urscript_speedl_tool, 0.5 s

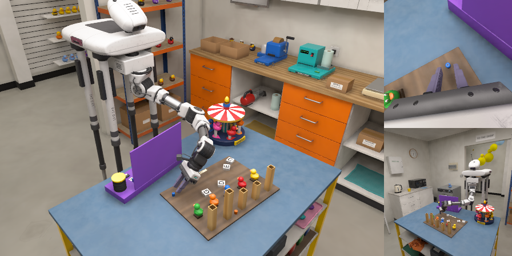R -70 946 1037, -58 78 -24, -39 0 92, 28. Base. Camera 1846, 0 52 86, 100 0 0

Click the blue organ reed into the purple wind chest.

speedl(in_tool([0.000, 0.000, 0.038, 0.01, 0.01, 0.01]), a=5)
rq_move(191)
set_base([0.000, 0.000, 0.000])
